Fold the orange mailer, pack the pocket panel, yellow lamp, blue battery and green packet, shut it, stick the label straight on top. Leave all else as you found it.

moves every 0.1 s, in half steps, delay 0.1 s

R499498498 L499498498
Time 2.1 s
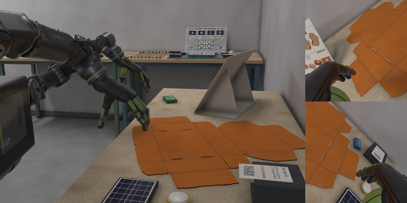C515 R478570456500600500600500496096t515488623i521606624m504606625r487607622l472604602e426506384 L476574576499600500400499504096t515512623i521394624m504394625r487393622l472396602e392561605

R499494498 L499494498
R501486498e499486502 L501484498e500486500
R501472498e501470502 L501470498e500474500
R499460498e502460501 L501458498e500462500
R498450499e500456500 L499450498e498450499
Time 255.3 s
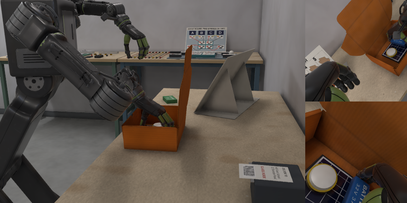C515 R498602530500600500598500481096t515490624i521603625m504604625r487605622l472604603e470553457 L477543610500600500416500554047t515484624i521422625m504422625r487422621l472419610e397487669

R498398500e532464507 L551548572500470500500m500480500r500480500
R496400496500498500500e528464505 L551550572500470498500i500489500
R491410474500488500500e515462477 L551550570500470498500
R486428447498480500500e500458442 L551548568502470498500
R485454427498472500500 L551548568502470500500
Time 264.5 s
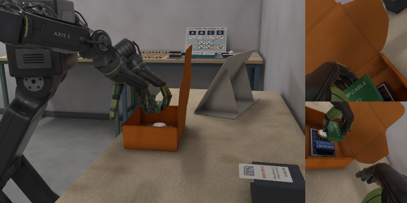C515 R481566470500600500580500560096t515490624i521603625m504604625r487605622l472604603e411498403 L497578528500600500402500519049t515486625i521422625m504422625r487422621l473425609e468555605

L500526506
L500554506502502500500
L498566506
L498562504
L498548502
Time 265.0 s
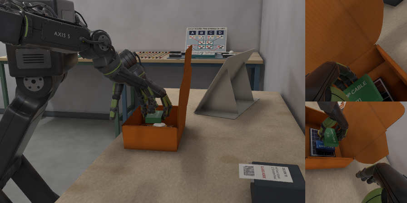C515 R481566471500600500580500560096t515490624i521603625m504604625r487605622l472604603e411498403 L498589528499600501402499520049t515486625i521422625m504422625r487423621l472425609e464558607

L498532502e492506506
L498526502t500473494l501501500e494504506
L498524502e494504504
L498514502
hold
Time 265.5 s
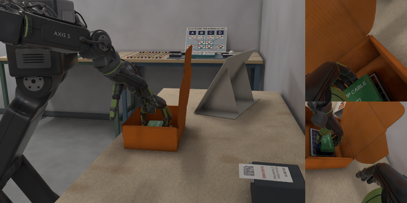C515 R481566471500600500580500560096t515490624i521603625m504604625r487605622l472604603e411498403 L498597528500600500402500520049t515486624i521422625m504422625r487423621l473425609e461561609

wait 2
L498504502t500486498i500507499m500504499r500502500
R500498502 L498500502t500499500i500500501m500500501r500500501l500499500
Lt500502500i500498500m500498500r500498500l500498500
Lt500504500i500496500m500496500r500496500l500496500
Lt500509500i500489500m500489500r500489499l500488500
Lt500510500i500487500m500487500r500489500l500487500
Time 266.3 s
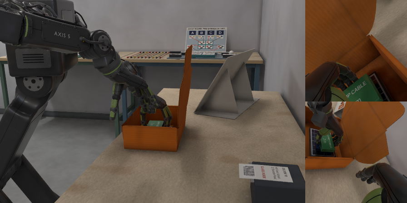C515 R481566470500600500580500560096t515490624i521603625m504604625r487605622l472604603e411498403 L498597528500600500402500520056t515490624i521419625m504419625r487419622l473422609e461561609

Lt500509499i500488499m500488499
Lt500502500i500496500m500491500
L498492502t500498500i500502500m500497500l500498499
L498450502i500504500m500503500
L498408502m500505500
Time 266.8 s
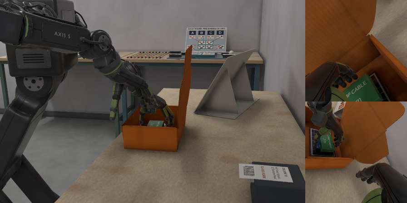C515 R482566470500600500580500560096t515490624i521603625m504604625r487605622l472604603e411498403 L498596529499600501402499519076t515498624i521408625m504405625r487410622l473411609e461561609

L496392512500502498500l499497499
L491402530500504500500e530466511
L482432561500508500500e510472550
L474462591500512500500e483480589
L472480607500514500500
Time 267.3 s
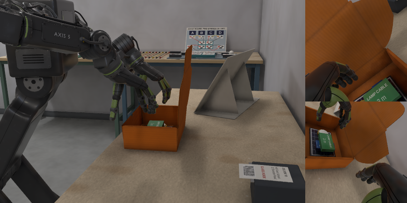C515 R482566470500600500580500560096t515490624i521603625m504604625r487605622l472604603e411498403 L495573537501600500403501524072t515496624i521410625m504410625r487410622l473411609e467554613

L476486611500514502500
L486488610500514502500
L496488608500516500500
L502488610502516500500
L502490610502514500500
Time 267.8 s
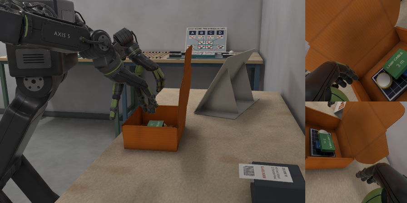C515 R481566471500600500580500560096t515490624i521603625m504604625r487605622l472604603e411498403 L492569567500600500407500538072t515496624i521410625m504410625r487410622l473411609e451545645

L494490610500512500500
L484490609500512500500
L470490607500512500500
L458490600500512500500
L439490588500512500500
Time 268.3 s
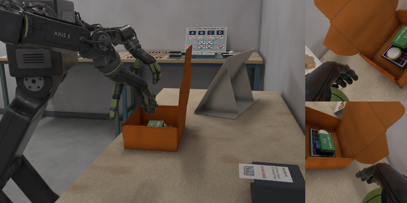C515 R481566471500600500580500560096t515490624i521603625m504604625r487605622l472604603e411498403 L488567597500600500413500549072t515496624i521410625m504410625r487410622l473411609e423522668

L429490571500512500500
L452492542
L483496513
hold
hold
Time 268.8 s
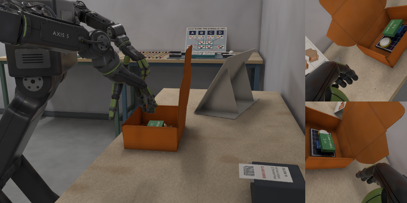C515 R481566471500600500580500560096t515490624i521603625m504604625r487605622l472604603e411498403 L476565609501600500416500554072t515496624i521410625m504410625r487410622l473411609e402493670

hold
hold
B497503497
B489510487
B477520474
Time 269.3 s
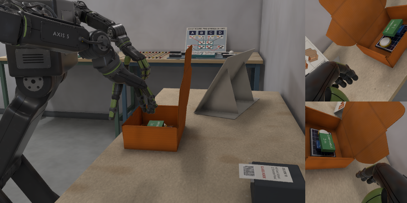C515 R480567471500600500580500560096t515490624i521603625m504604625r487605622l472604603e410498404 L476566609500600501416500555072t515496624i521410625m504410625r487410622l473411609e402493671

B467529462
B461535454
B459538452
B461536455
B467530461
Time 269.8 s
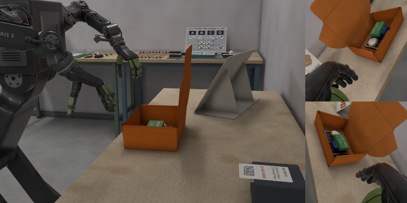C515 R448566477500600500588500547096t515490624i521603625m504604625r487605622l472604603e373498419 L466565615501600500426500567072t515496624i521410625m504410625r487410622l473411609e403492685

B477522471
B488511485
L506498491
hold
hold
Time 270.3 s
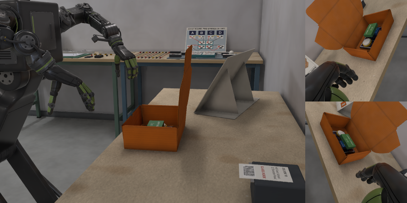C515 R437566481500600500592500540096t515490624i521603625m504604625r487605622l472604603e352498432 L464566617500600500431500572072t515496624i521410625m504410625r487410622l473411609e407494693

hold
hold
hold
hold
hold
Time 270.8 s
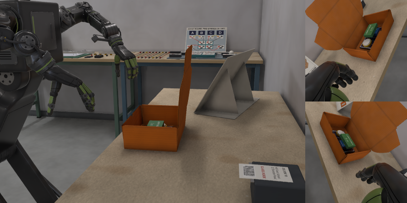C515 R436566481500600500592500540096t515490624i521603625m504604625r487605622l472604603e352498431 L464565617500600500431500572072t515496624i521410625m504410625r487410622l473411609e406493693

hold
R506496501t500501500i500501500m500499500l500499500 L506498497498498500500t500498500i500502500m500501500r500501500l499499500
R539478511500506498500t500511501i500490500m500488500r500489500l501491504 L531488492491490504500t500494500i500506500m500505500r500505500l499504500
R573460520501510496500t500514501i500489500l501492504 L560478484484482509500
R586450534501512496500t500513500i500489500m500488500r500490499l500494503 L575476479480478512500t500494500i500505500m500505500r500505500
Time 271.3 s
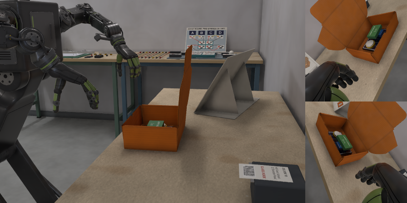C515 R442563482501600500593499538086t515496625i521596626m504597625r487599622l472599605e356501430 L468564615498600496427502568065t515493624i521414625m504413625r487413622l472413610e407495693

R584448545501514496500t500510500i500489500m500488500r500490499l500488503 L579476476480478512500t500497500i500502500m500501500r500504500l500501500
R584446545501514494500t500502500i500498500m500499500r500492500l500492503 L577476477480478510500t501488500i500507500m500503500
R583446539501514494500t500516499i500491499m500495499r500492500l500492502 L571474478480476510500t500497500i500503500m500501500
R583446537501514494500t500502500i500500499m500499500r500495500 L569474478480476510500t500502500i500499500m500502500
R583446537501514494500t500516499i500492500m500493500l500498500e610512529 L571474478480478510500i500497500
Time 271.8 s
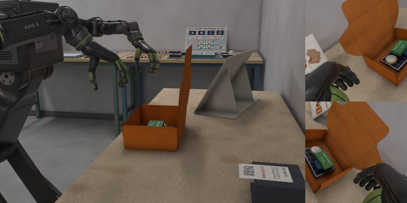C515 R466549493505600501597495525056t515513624i521583625m504586625r487585622l472586610e385515430 L489558608490596475414504550051t515484624i521420625m504416625r487417622l472415609e420514690

R583448537501514494500t500497500i500500501m500497500e605500536 L571474478480478510500
R583448537499514494500i500499500m500498500 L571476478480476510500t500501500
R583448537501514494500 L569476478482476510500
R583448539501512494500 L569474478482476510500
R581448537500512492500 L569474478480476510500
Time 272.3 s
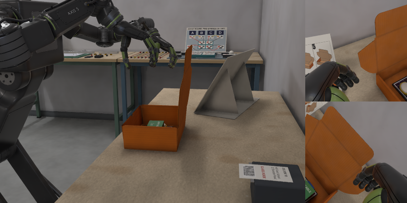C515 R490535504510600501599490512055t515512624i521582625m504582625r487583621l472585609e413516441 L509551601487588455405502530056t515489624i521418625m504417625r487417622l472415609e434526680

R581446537500514492500 L569476478480478510500
R583446537501514494500 L569476476480478510500
R583448537501514494500 L569476476480476510500
R583448537501514494500 L569476476480476510500
R578454534501512494500e548462568 L563476477482478510500e542498455
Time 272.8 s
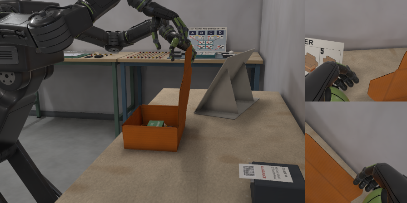C515 R514522514515599499599485500055t515512624i521582625m504582625r487583621l472585609e434509458 L529545594490576436401494509056t515489624i521418625m504417625r487417622l472415609e447531668

R551496519501508494500 L538484484489486504500
R523542502
R509566494
R507560495
R504538497
